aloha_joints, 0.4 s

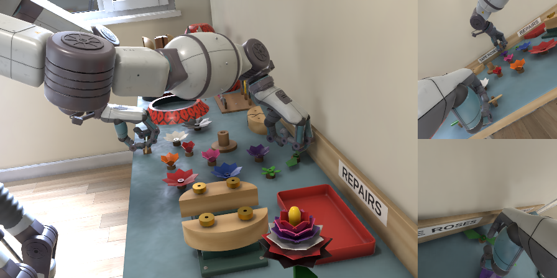R joints 85 20 -82 65 -141 82 -87, 880 -100 37, -8 7 -99, 73 -68 -10, 10, tips 24 37 133, 26 80 135, 8 54 93. L joints 63 43 -97 130 -14 -93 99, 493 70 11, 31 3 -95, -95 -9 -31, 0, tips 24 -47 133, 28 -66 135, 9 -54 86. Torso joints 516. Base. Camera 692 -1054 503, -1 92 -40, 99 -3 -10
[1.097, 0.748, -1.698, 2.267, -0.251, -1.621, 1.731, 0.00, 0.024, -0.047, 0.133, 0.028, -0.066, 0.135, 0.009, -0.054, 0.086, 1.480, 0.343, -1.430, 1.139, -2.463, 1.429, -1.516, 0.08, 0.024, 0.037, 0.133, 0.026, 0.080, 0.135, 0.008, 0.054, 0.093, 0.516, 0.000, 0.000, 0.000]

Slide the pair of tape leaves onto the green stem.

[1.096, 0.748, -1.699, 2.266, -0.253, -1.620, 1.731, 0.00, 0.024, -0.049, 0.132, 0.029, -0.063, 0.134, 0.009, -0.055, 0.081, 1.484, 0.354, -1.470, 1.147, -2.548, 1.429, -1.453, 0.08, 0.024, 0.037, 0.133, 0.026, 0.079, 0.136, 0.008, 0.054, 0.093, 0.516, 0.000, 0.000, 0.000]
